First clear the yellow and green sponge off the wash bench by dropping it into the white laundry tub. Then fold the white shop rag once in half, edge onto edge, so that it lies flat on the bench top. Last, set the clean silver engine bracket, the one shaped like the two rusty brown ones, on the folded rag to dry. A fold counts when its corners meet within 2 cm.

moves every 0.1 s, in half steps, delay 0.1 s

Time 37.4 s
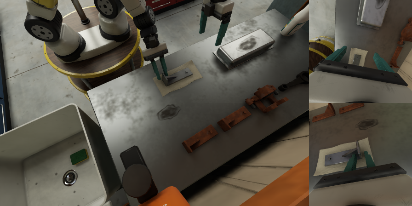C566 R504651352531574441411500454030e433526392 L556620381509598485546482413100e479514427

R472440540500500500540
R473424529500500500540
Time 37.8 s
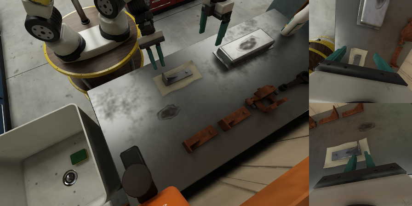C566 R499637358531574441411500454040e420518392 L556620381509598484546482413100e479514427

R477420489499502502540
R483434490500502500530
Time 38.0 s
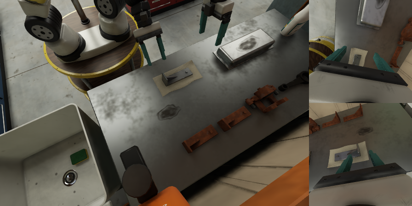C566 R497628357531574441411500454070e412514390 L556620381509598484546482413100e479514427

R486452491
R491474496
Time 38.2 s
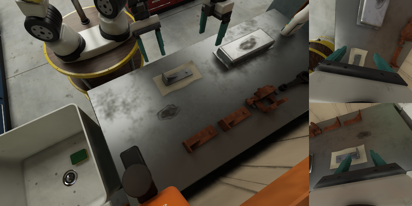C566 R495621356531574441411500454076e408512388 L556620381509598484546482413100e479514427

R496490500
hold
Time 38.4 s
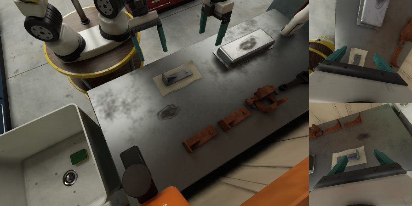C566 R495619356531574441411500454100e407512388 L556620381509598484546482413100e479514427

hold
hold
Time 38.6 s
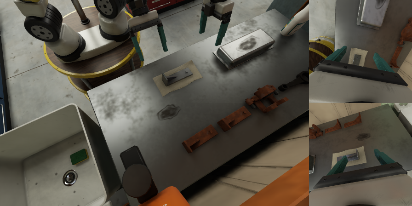C566 R495619356530574440411500455100e407512388 L556620381509598484546482413100e479514427

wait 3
R496498500
hold
hold
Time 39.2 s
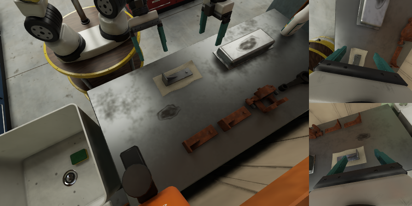C566 R495619356530574440411500455100e407512388 L556620381509598484546482413100e479514427

hold
hold
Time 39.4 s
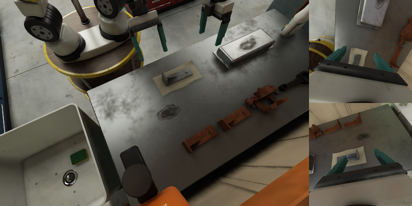C566 R495619356530574440411500455100e407512388 L556620381509598484546482413100e479514427

hold
hold
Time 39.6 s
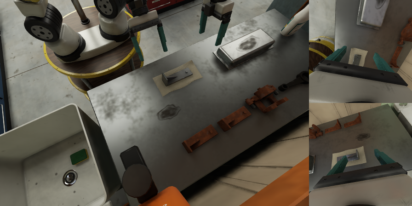C566 R495619356530574440411500455100e407512388 L556620381509598484546482413100e479514427

hold
hold
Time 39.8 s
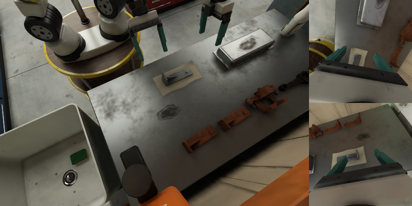C566 R495619356530574440411500455100e407512388 L556620381509598484546482413100e479514427

hold
hold
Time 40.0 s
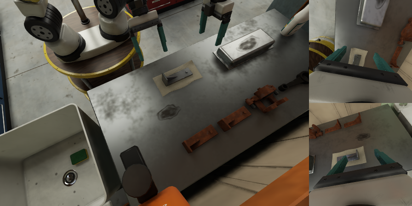C566 R495619356530574440411500455100e407512388 L556620381509598484546482413100e479514427

done
